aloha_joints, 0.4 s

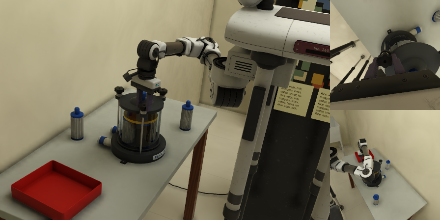R joints 64 95 -73 139 -74 97 3, 542 33 257, 0 1 -100, 96 -28 0, 37. Torso joints 664. Base. Camera -6 1224 880, 32 -84 -43, -91 -40 9
[1.120, 1.663, -1.277, 2.426, -1.285, 1.685, 0.048, 0.34, 0.664, 0.000, 0.000, 0.000]

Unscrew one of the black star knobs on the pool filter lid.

[1.103, 1.648, -1.271, 2.425, -1.297, 1.712, -0.910, 0.00, 0.663, 0.000, 0.000, 0.000]
